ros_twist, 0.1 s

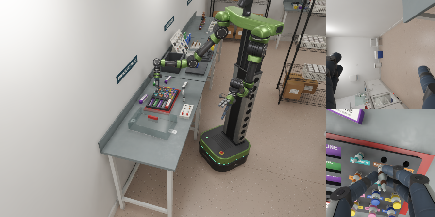R 642 -401 104, 0 1 -100, -47 -88 -1, 4, tips 0 -11 145, 12 10 146, -12 10 147. L 529 430 318, 86 40 -33, -31 -11 -94, 126, tips 0 75 145, 12 -74 147, -12 -74 147. Base. Camera 1481 1421 1364, -35 -71 -61, -89 45 -2

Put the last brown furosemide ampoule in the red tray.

right_twist: {linear: {x: 0.000, y: -0.001, z: -0.048}, angular: {x: 0.00, y: 0.00, z: 0.00}}
right_gripper: {position: 0.000}
right_thumb: {thumb_x: 0.000, thumb_y: 0.000, thumb_z: 0.000}
right_index: {index_x: 0.000, index_y: 0.000, index_z: 0.000}
right_middle: {middle_x: 0.000, middle_y: 0.000, middle_z: 0.000}
left_twist: {linear: {x: 0.000, y: 0.000, z: 0.000}, angular: {x: 0.00, y: 0.00, z: 0.00}}
left_gripper: {position: 0.126}
left_thumb: {thumb_x: 0.000, thumb_y: 0.000, thumb_z: 0.000}
left_index: {index_x: 0.000, index_y: 0.000, index_z: 0.000}
left_middle: {middle_x: 0.000, middle_y: 0.000, middle_z: 0.000}
cmd_vel: {linear: {x: 0.000, y: 0.000}, angular: {z: 0.00}}
